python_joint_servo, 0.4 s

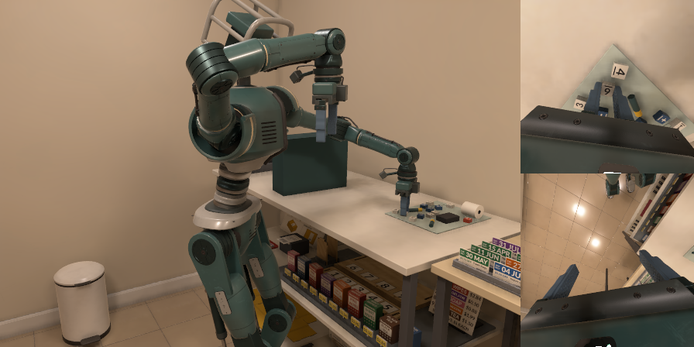R joints 146 55 -115 115 -53 98 -124, 342 -237 397, 0 0 -100, 0 100 0, 110. L joints 62 52 -77 77 76 -77 12, 508 357 22, 0 0 -100, 21 98 0, 22. Torso joints 471. Base. Camera 571 -1263 562, -35 90 -24, 93 36 -2
right.servo_j([2.557, 0.960, -2.014, 2.015, -0.926, 1.709, -2.166])
right.gripper.move(0.110)
left.servo_j([1.083, 0.904, -1.348, 1.335, 1.322, -1.340, 0.211])
left.gripper.move(0.022)
torso.move(0.471)
base.move(0.000, 0.000, 0.000)

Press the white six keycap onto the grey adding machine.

left.servo_j([1.093, 0.911, -1.343, 1.349, 1.325, -1.355, 0.216])
left.gripper.move(0.012)
